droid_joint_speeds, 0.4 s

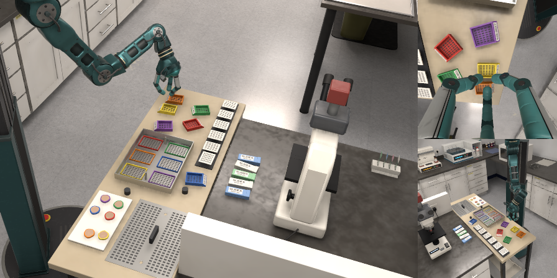R joints -28 25 89 -40 -102 -113, 503 145 1011, 0 0 -100, -61 79 0, 20, tips 0 -18 153, 16 9 152, -15 9 152. Torso joints 827. Base. Camera 240 -1376 2136, 22 72 -66, 97 -22 8

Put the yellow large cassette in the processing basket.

[0.00, -0.01, -0.04, 0.01, 0.04, 0.03, 0.87, 0.000, 0.000, 0.000, 0.000, 0.000, 0.000, 0.000, 0.000, 0.000, -0.091, 0.000, 0.000, 0.000]
